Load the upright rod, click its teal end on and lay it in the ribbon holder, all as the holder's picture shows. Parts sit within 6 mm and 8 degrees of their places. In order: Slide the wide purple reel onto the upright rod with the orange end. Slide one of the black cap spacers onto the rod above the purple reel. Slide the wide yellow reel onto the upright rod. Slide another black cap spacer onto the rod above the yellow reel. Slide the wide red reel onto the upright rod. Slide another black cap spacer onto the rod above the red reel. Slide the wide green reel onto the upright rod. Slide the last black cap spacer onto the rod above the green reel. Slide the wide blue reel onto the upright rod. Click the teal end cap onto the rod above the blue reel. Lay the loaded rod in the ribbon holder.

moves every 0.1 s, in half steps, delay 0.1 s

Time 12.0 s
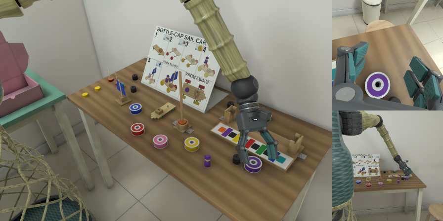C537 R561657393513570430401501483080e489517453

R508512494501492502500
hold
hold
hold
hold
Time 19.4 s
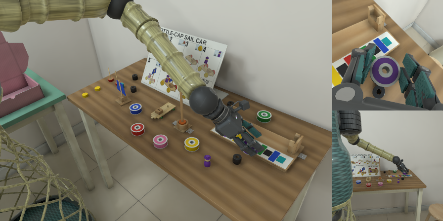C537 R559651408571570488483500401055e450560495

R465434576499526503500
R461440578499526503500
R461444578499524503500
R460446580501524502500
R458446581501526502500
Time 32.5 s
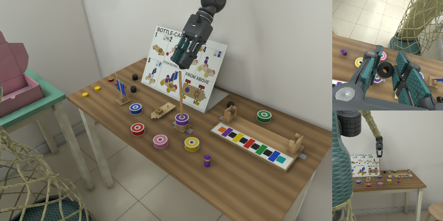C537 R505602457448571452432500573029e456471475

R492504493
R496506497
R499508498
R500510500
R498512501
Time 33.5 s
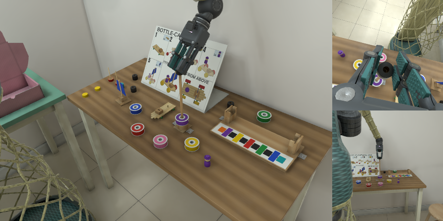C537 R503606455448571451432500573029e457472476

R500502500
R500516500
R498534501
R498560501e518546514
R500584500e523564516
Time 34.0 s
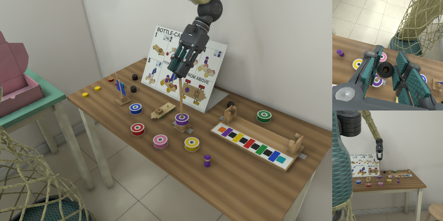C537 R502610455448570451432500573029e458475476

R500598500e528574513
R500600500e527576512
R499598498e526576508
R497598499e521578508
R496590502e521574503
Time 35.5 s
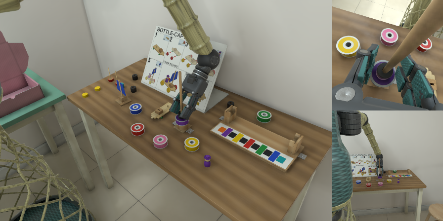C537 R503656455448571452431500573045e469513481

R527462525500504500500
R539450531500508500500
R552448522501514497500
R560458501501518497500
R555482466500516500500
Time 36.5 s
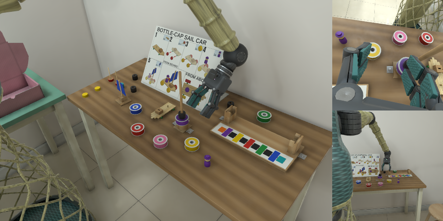C537 R519647444440571463447500585080e480511466

R466538436500506500500
R470532450500506500500
R478522466498504501500
R486512480
R494504492
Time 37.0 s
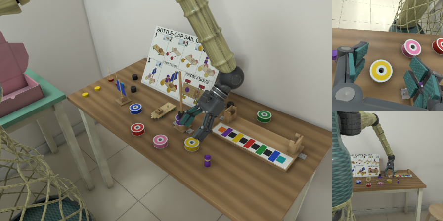C537 R511657428438571467453500588080e485514460

R497500499
hold
hold
R498512501
R496526500500502500493
R496540500
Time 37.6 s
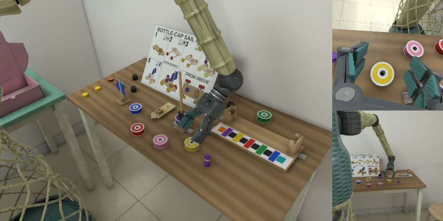C537 R510659427438571466453500588080e485516460

R497548499502500499493
R497540499
R497524499
hold
hold
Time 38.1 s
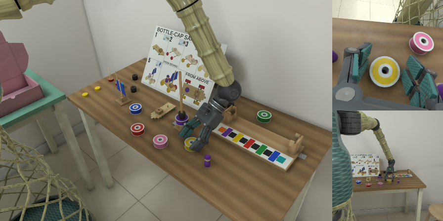C537 R510669427437571467453500588069e487525459

R498498501500500500482
hold
R500500500
hold
hold
hold
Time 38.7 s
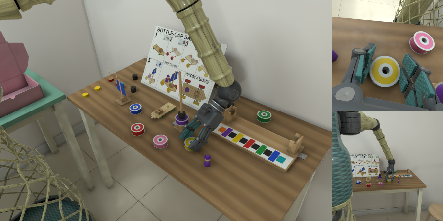C537 R510670427437571467453500588055e487525459

R497484499500500500490
R500464500
R505434511499504498500e492446506
R510410522499510498500e487428506
R518400534500512500500
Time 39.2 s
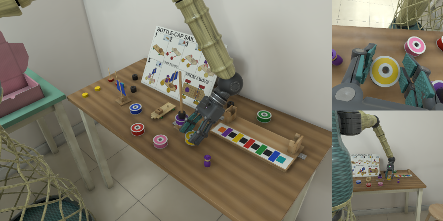C537 R511659428437571469455500589054e486518459

R522402543499512503500
R527404549499512503500
R527406554498514501500
R522404556500514500500e481442502
R515404557500512500500e478444506
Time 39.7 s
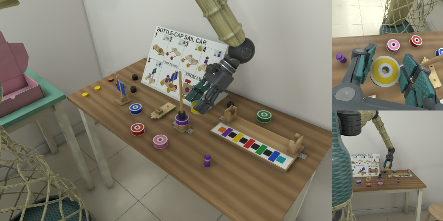C537 R518633441434571477467500594054e482498459

R505402557498512501500e476442505
R495406555499510503500e469440505
R485416549501508502500e468442508
R480426542501506502500
R481448531
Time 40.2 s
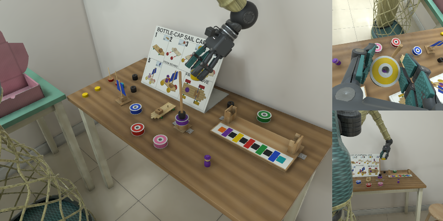C537 R517608455432571483476500597054e474481461

R488468517498504501500
R494486507
hold
hold
hold
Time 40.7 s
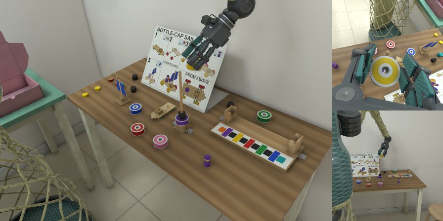C537 R515602458431571484478500598054e471475461

R483498497500498500506
R468498493
R456498490
R448498489
R456500490
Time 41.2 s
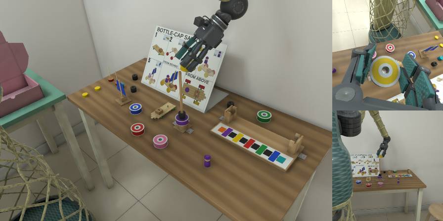C537 R508602457431571484477500597055e468472462

R470502492
R485504496
R496506500
R498508501
R500510500
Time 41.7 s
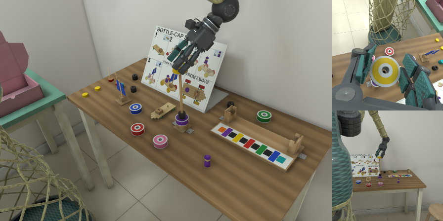C537 R502603455431571484477500597055e466469462

R498512501
R498516501
R500532500e510524507
R499552498e518542509
R498576501e525558511
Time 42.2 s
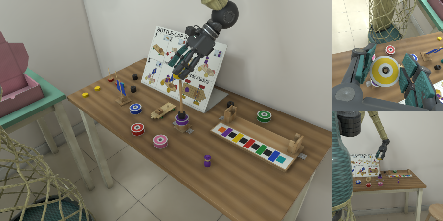C537 R502610455431571483477500597055e468473463

R500596500e531572510
R497604499e531580510
R498602501e529580506
R497596499e525578506
R497588499e521572503
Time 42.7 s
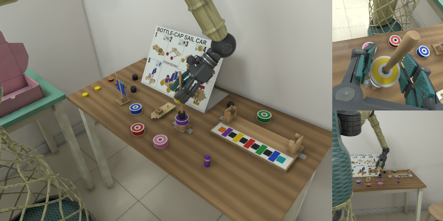C537 R502637455431570483477501597055e476493466

R498564501e514554502
R500538500502502499516e507532501
R498514501
R497502499
R498498501
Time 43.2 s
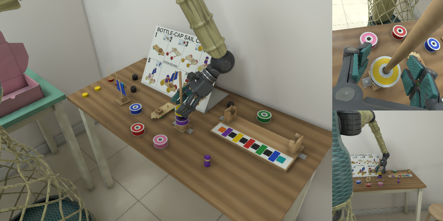C537 R502649455431570484478500597071e479507467

hold
hold
R510488502
R520476506
R535462514
R546454527
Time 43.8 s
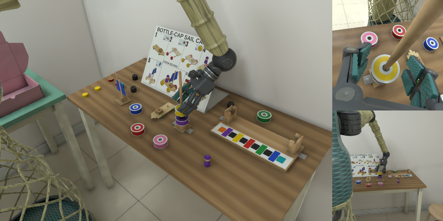C537 R505647456431571484478500597071e479505466

R541458556
R527468582499500503493
R494484596499502503500e477512535
R460500594500504500493e471506542
R436512585500506500500e465498543
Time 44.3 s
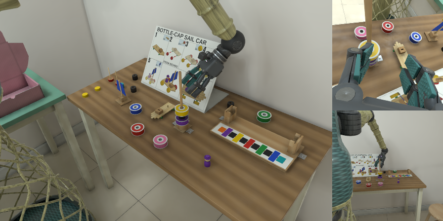C537 R513638473430570484478500598064e477505470

R426520572502506499496
R420526566501508497500
R419528567501508497500
R417528563501508497500
R414528562501508497500e464500537
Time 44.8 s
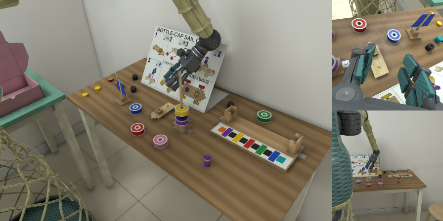C537 R493644494430571489484500599055e468504481

R419528562501510497500e460502538
R419530562499512498500e463506535
R417528563499512498500e468506530
R416524561500510500500e467504529
R414520562503510501500e465504529
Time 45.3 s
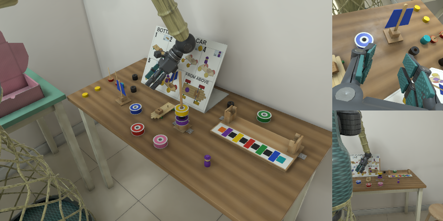C537 R470652512431572495493501600055e457505491

R415520559501510502500
R422516554501510502500
R433512546501508502500
R454508530
R471504518501504502500
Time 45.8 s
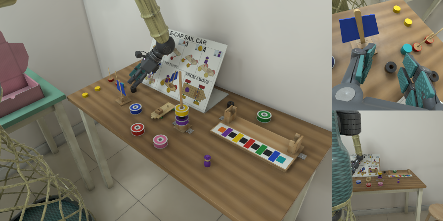C537 R448657528430571501502500600055e449507498

R488502508
hold
hold
hold
R499510503
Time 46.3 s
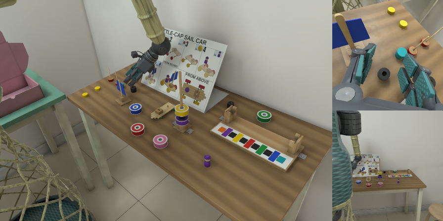C537 R445658530429571503504500600055e448508498

R498526505500500500492
R498542505e496542511
R500548504500500500488e496548511
R499540503e502536504
R498522501
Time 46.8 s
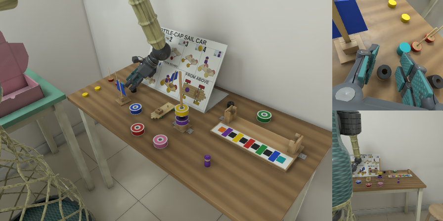C537 R445666531429570502504500600043e448516500

R500510500
hold
hold
R500498500499500498482
hold
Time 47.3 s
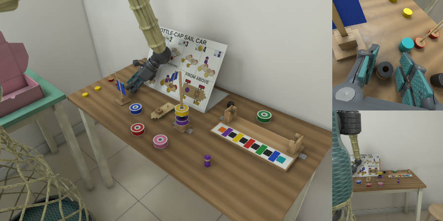C537 R445669532429570503504500600043e448519500

hold
R497500499
hold
hold
hold
R500486500500500500490
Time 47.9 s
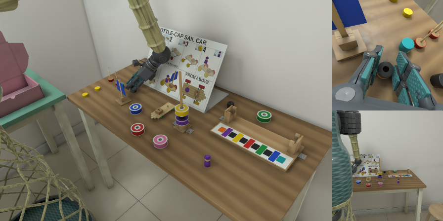C537 R445669531430571502504500600029e448518500

R504468498500498500500
R516448488501494502500
R529438473501490502500
R548432460500488500500
R559430451498486501500e509448481
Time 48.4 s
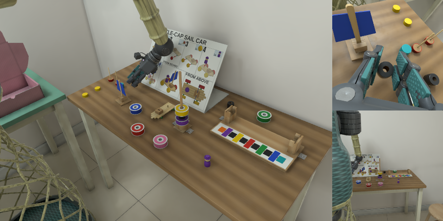C537 R449657527429571499498499600029e449510498

R563430446498484501500e509452481
R564432444500484500500e510452478
R565434441500486500500
R565436441500486500500
R566436438499484498500
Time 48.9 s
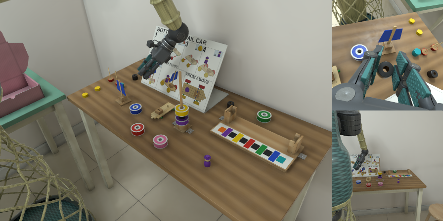C537 R467638512430571490485499599029e453495491

R565440437497484499500e511464475
R564444433498484501500e511470477
R563446431500484500500
R566448429500484500500
R566448428498484501500
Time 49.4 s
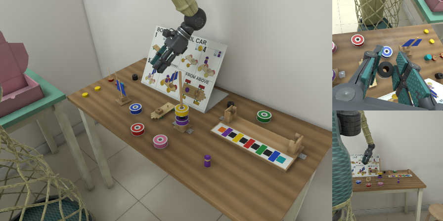C537 R485622493433572481471499596029e457484483

R564448428498486501500
R564448428500486500500e513476472
R560450426500486500500
R559452424498486501500
R553458429498488501500
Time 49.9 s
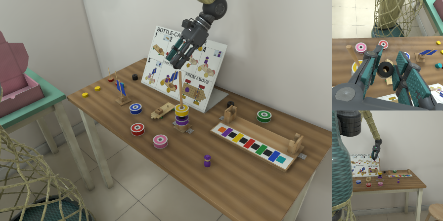C537 R502608472436571472459499591029e462477473

R544466438498490501500
R530476455497492499500
R517486475
R507492490500498500500
hold
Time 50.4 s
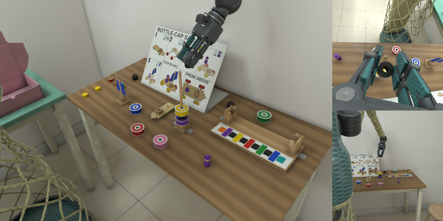C537 R511601460438571467453500588029e465473467

R497500499
hold
hold
hold
R489498496500500500506
R480498490
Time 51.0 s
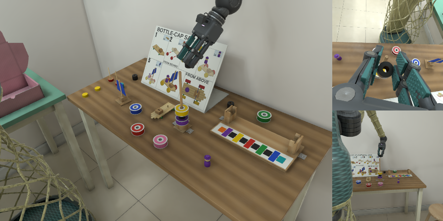C537 R511601459438571467453500588029e466473466

R471500485
R466500483
R472500487
R481502493
R489504496e492502511
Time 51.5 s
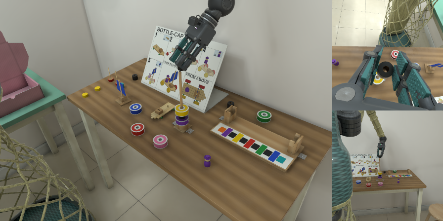C537 R504602456438571467453500588029e463469466

R497506499e495506509
R498508501e502508504
R497510499e504508503
R497512499e504508503
R500516500e505512502
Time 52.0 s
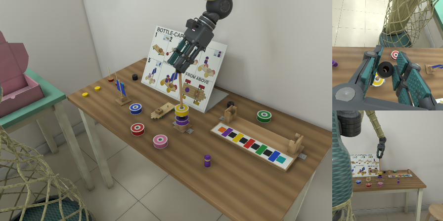C537 R503604455438571467453500588029e463470467

R500528500e511520504
R498544501e516532506
R498566501
R499586498
R500594500
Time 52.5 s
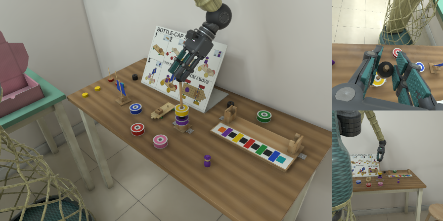C537 R502615455437571467453500588029e467478469

R498592501
R497586499
R497574499
R497552499
R498532501499500498516
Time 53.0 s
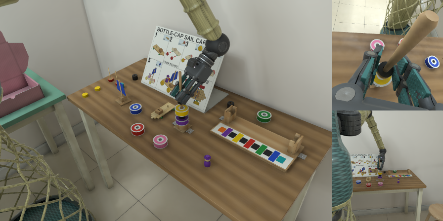C537 R503639455437570467453500588029e474498471

R500512500
R497502499
hold
hold
hold
